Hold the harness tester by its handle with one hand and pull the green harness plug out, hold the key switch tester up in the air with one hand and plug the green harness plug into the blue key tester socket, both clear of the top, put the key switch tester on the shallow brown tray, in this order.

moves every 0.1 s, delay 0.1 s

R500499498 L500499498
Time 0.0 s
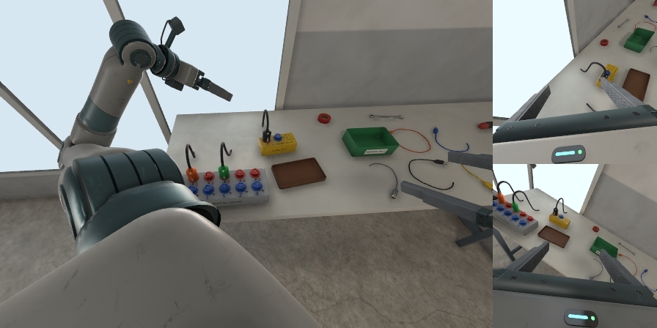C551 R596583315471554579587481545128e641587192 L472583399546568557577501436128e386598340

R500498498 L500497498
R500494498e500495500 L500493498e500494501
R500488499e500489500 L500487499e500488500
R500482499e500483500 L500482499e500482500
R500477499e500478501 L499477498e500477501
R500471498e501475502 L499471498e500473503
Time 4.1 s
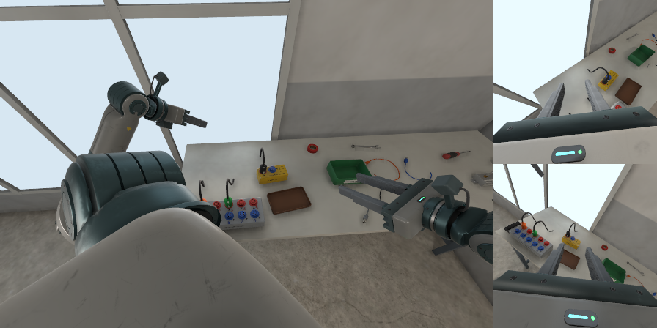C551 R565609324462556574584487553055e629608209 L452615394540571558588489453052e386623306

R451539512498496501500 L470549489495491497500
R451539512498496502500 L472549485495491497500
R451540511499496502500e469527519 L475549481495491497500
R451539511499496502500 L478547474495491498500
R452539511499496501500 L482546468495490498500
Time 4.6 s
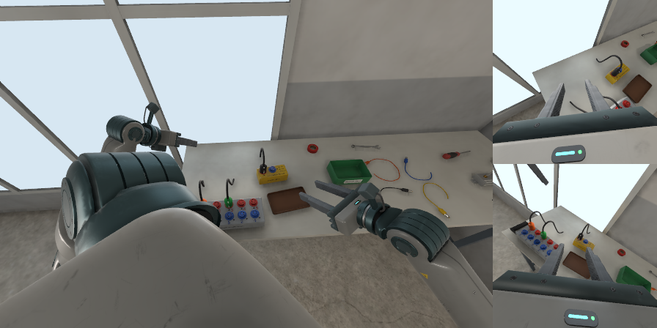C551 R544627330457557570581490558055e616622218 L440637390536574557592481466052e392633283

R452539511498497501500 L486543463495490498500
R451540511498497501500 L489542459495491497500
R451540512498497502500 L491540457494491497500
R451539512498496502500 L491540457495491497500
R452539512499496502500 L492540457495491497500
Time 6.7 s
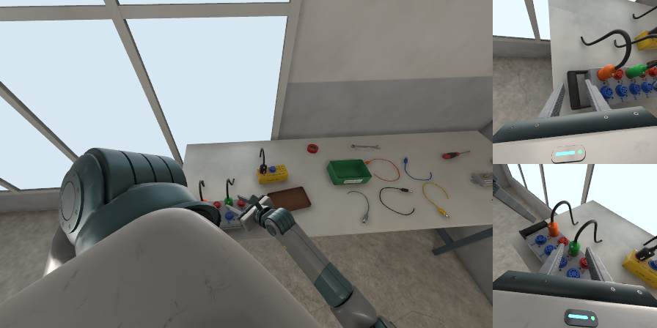C551 R484677347443559557571500570055e571642239 L427689342524583551594467508052e419630223

L500498498
R500498498
hold
hold
R495509504 L503509502e495500504
R490518509 L505520505e491500507
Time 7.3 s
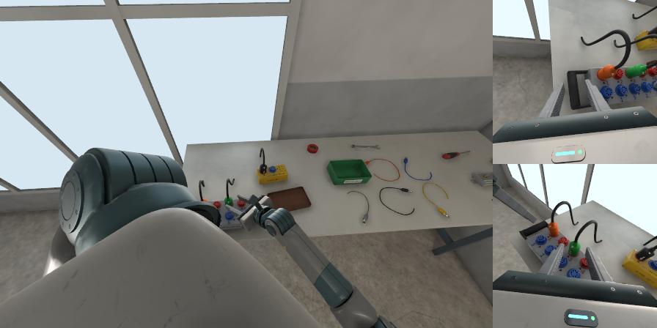C551 R484677347443559557571500570055e572642239 L427689341524582551594467508052e419630223

R485525514 L505527506e494503509
R484523515 L504528506e501506508
R486519513 L503524503
R489513510e490494514 L502519500
R494507506 L501511499
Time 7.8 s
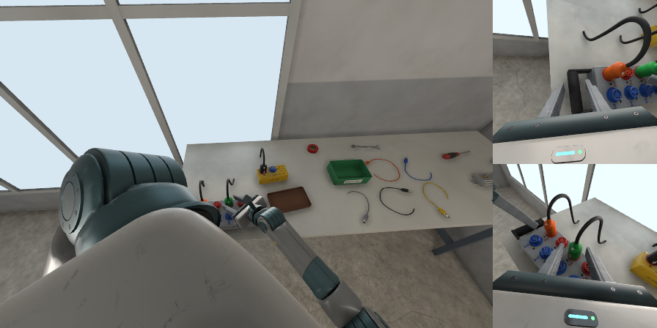C551 R479686352443559557571500571055e565641243 L429699344524582551594467508052e418631226

hold
hold
L500499499
hold
R500499499500500500460 L500499499500500500460
R500499499500500500460 L500499499500500500460
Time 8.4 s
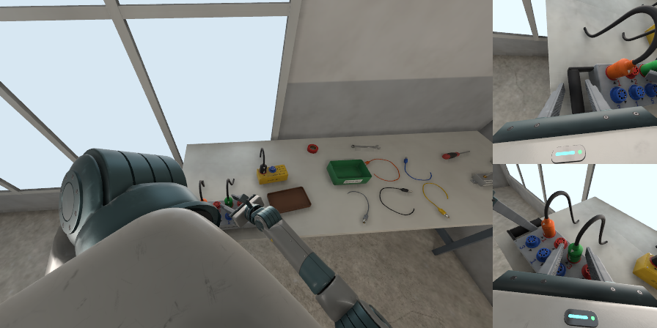C551 R477688354443559557571500570055e563640246 L429702344524582551594467508052e419632226

R500499499500500500460 L500499499500500500463
hold
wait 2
R500496499497500503500 L499501499500500501500
R500494499495500505500 L499502499500500502500
R500493499495500505500
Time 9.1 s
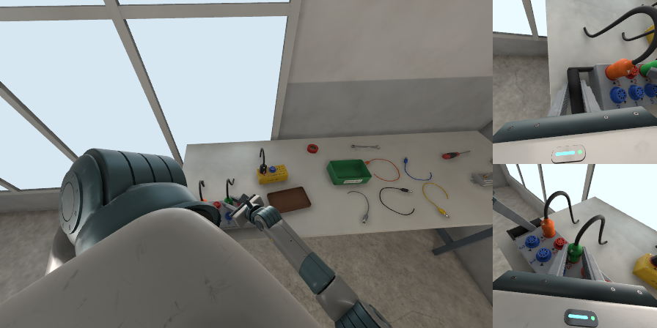C551 R477688355443559557571501570034e563640246 L429702344524582551594467508029e419632226

R500493499498500502500
R499493498505500496500
R498492498510500492500
R498492498510499492500
R499493499505499497500
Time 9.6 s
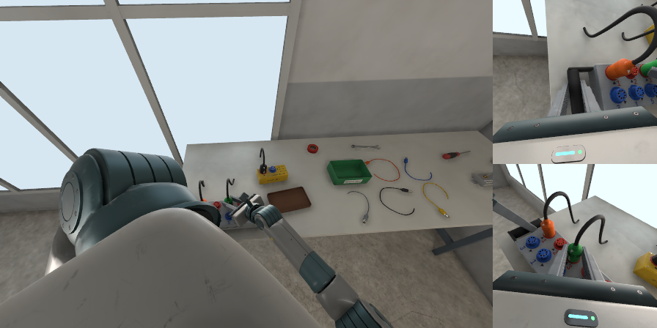C551 R477688354444560558571499570034e563640246 L429702344525582551594467507029e418632226

R500494499497499505500
R501494500492500510500
R501494500492500510500
R501494499497500505500
R500493498505500497500
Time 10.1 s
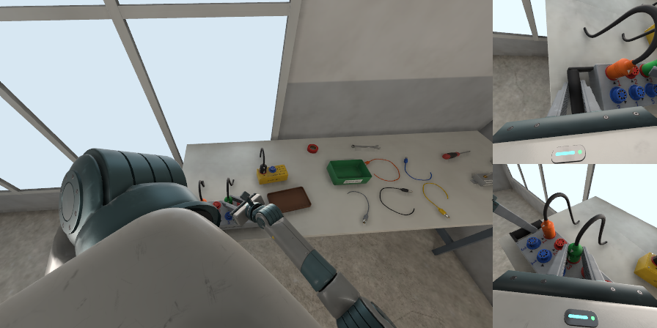C551 R477687354441559555571505570034e564639247 L429703344524583551594467508029e418632226

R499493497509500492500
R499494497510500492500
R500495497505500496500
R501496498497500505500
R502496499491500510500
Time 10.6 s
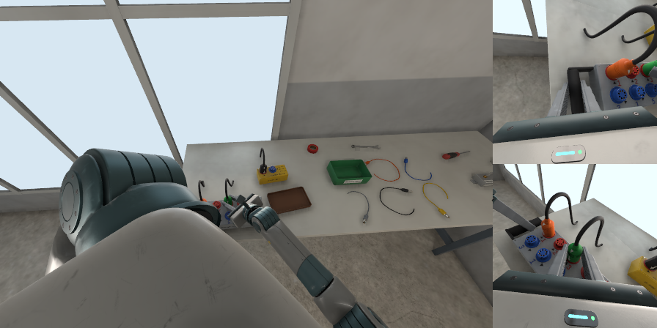C551 R477686354446559560571493570034e562641245 L429703344525582552594467507029e419632226

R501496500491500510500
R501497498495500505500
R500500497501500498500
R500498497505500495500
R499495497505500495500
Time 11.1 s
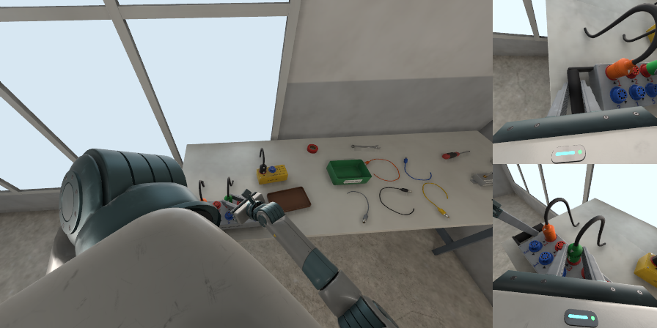C551 R477685355440558555571506570035e565639248 L429703344523583551595469508029e419633226

R500493497
R500489498 L499500498500500499500
R501487499 L499499498
R501489499 L499499498500500498500
hold
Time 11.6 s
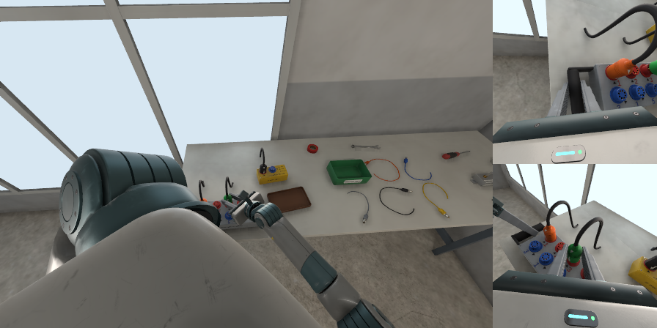C551 R477682354443559558571500570034e564640246 L429702344523583551595469508029e419633226

hold
hold
L499499498500500499527
hold
hold
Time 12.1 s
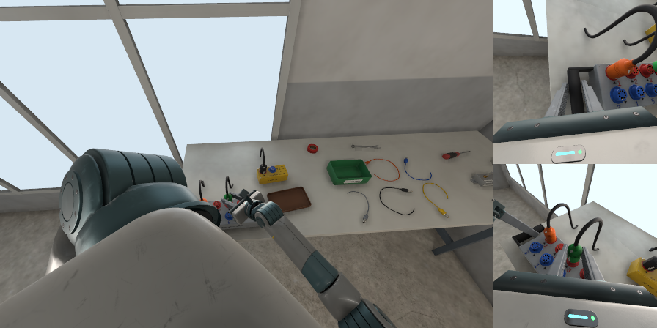C551 R477680354443559558571500571034e565639246 L429703344524583551594468508050e419632226

R500499499
L501498498
R500496499e503497504 L500494498
R500491499e504497504 L500488497
R500486499 L498478496
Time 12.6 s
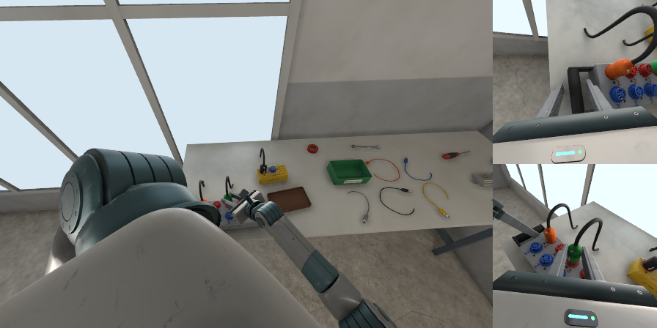C551 R477680354443559558571500570034e565639247 L429702344524583551594467508056e419632226

R500482497 L498468495
R502477495 L499456496501501500500
R505472493 L501448499501503500500
R509468490 L507443510502506500500
R512465487500499500500 L514444521504510500500
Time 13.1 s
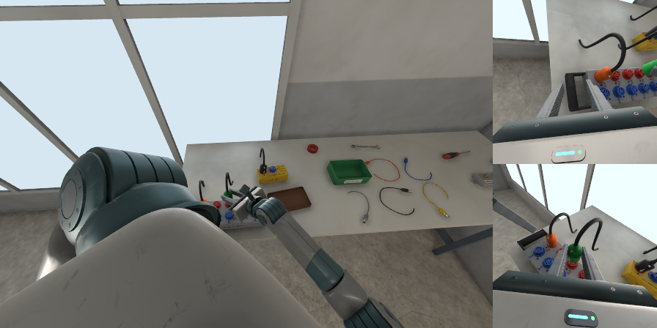C551 R478671353443559558571500570034e568638247 L428685343525582551594468506056e414628224

R515464484500497500500 L520447532505513500500
R518466481500495499500 L523450536506515500500
R519471478501491499500 L524451538506515500500
R520478475501488498500 L525453538506515500500
R520484475501486498500 L530461537507517500500
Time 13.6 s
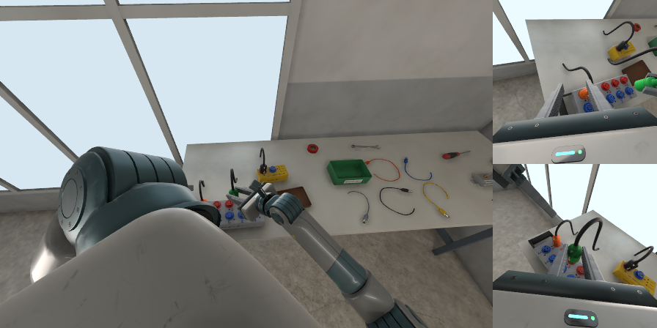C551 R485657346440559554566498575034e579634246 L437662357534579551594469485056e399627239

R519489476500485498500 L536473535507519500500
R517493477500484498500 L541489531508521501500
R516494478501484498500 L545502526509521501500
R517495478501484498500 L546511522509521501500
R517495477501484498500 L547515520509521500500
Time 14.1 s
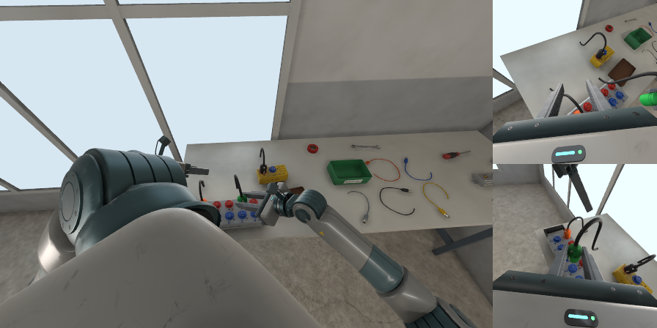C551 R493653336432561540547496588034e595625246 L454655372548574547585473455056e390628263

R517495477500485497500 L548516519508521500500
R517495478500485497500 L547518519508521500500
R517495478501485497500 L547517519508521501500
R517495478501484498500 L547517519508521501500
R517495478501484498500 L547517518509520501500
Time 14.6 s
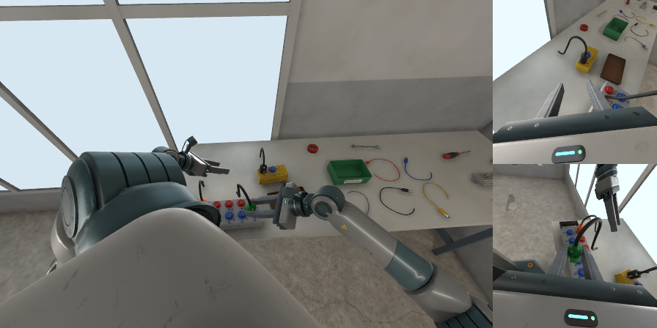C551 R501651326427564524526493596034e605617246 L475663381562569538566481427056e393633280

R518495478500485498500 L546517518508520501500
R518495478500485497500 L546517518508521500500
R518495477500485497500 L545517518508521501500
R518495478501485497500 L545518518508521501500
R517495478501485498500 L544517517508520501500
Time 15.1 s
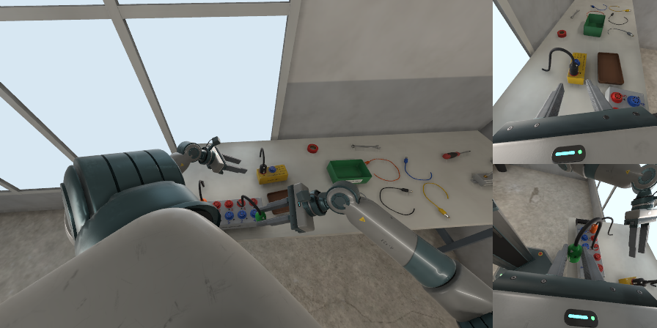C551 R508649317426567508503492600034e610611245 L496672390571565525540492409056e398635301

R515496481501487498500 L537514515507517500500
R511496485500490499500 L528510511506513500500
R506498491500494499500 L516505505
L507501501502503500500
R500499497
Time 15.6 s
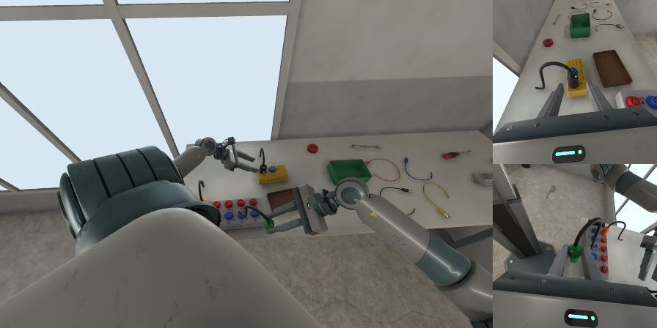C551 R513648311427568497487491599034e613607245 L509677395575564515519500402056e406636317

R500499498
hold
hold
hold
hold
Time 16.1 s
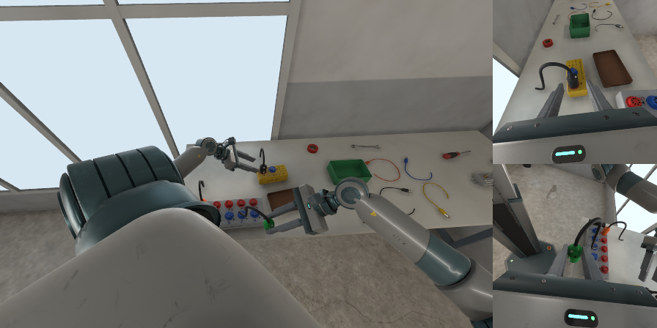C551 R514648311427569496487491599034e614607245 L509677395575564515519500402056e407636317

hold
L506505499500500500540
L514512501500500500540
L523520503500500500540
L528525504500500500511
L530527504
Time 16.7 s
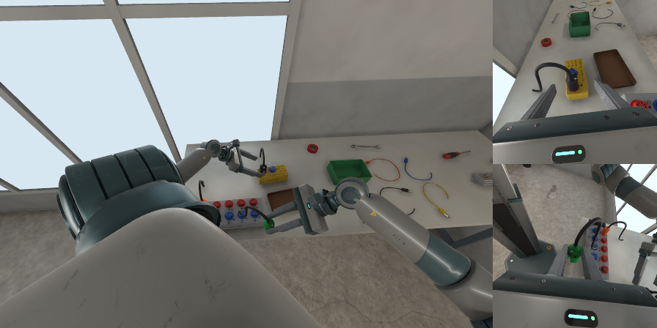C551 R514648311427569496487491599034e614607245 L515682396576564515519500402097e411638318

L531528504
L531528504e536513506
L531527504e536512506
L529524504500500501500e534510506
L525521504
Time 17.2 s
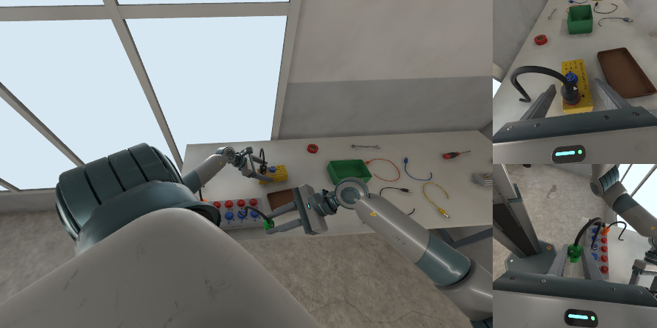C551 R514648311427569496487491599034e613607245 L528695398576564514519500402097e425644321

L518515502
L511509501
L505504500
hold
hold
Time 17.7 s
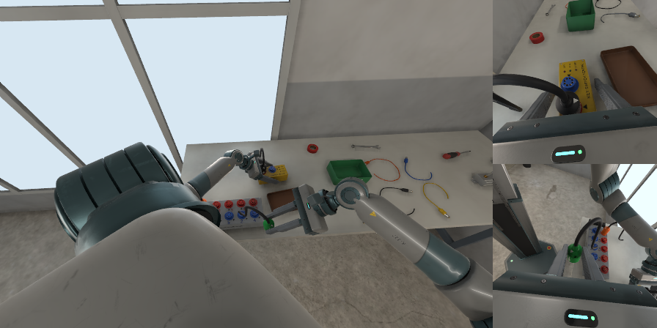C551 R513648311427569496487491599034e613607245 L535701400575564514519500402097e433646322

hold
L500498499500500500460
L500498499500500500460
L500498499500500500460
L500499499501500500460
L500499499501500500490
L500499499500500500490
L500498499500500500490
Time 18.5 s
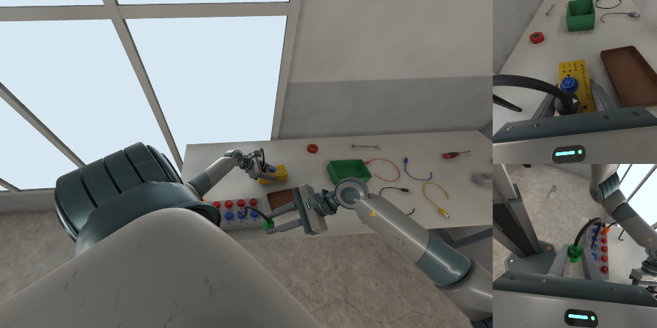C551 R513648311427569496487491599034e613607245 L535701400575564515519500402069e433646322

L500494498
L499487497
L499476495501501499500
L499466493501503499500
L498456486501505499500e485493504
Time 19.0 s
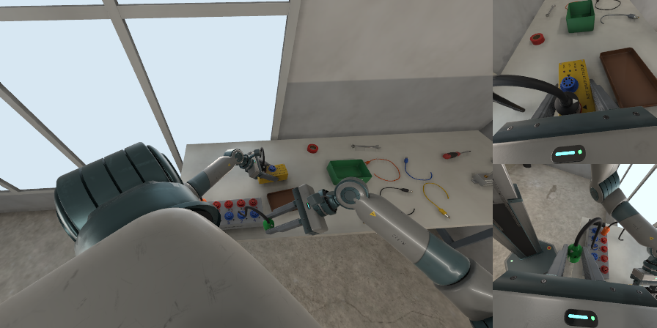C551 R513648311427569496487491599034e613607245 L534698399575564514519500402069e431645322

L497451478502508499500
L495456465502512499500
L493463454503516498500
L492473446503519498500
L491480442504521497500e475491494
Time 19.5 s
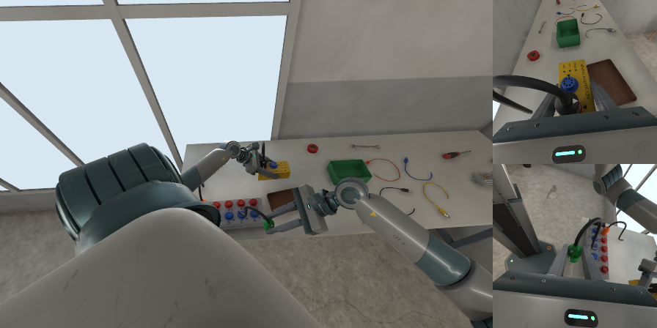C551 R513648311427569496487491599034e613607245 L533680388577563506506503400069e422641323

L491485441504522498500e478492493
L491486441504522498500
L491487441504521498500
R500499500 L490487441503521498500
R502499509 L490487441503521498500
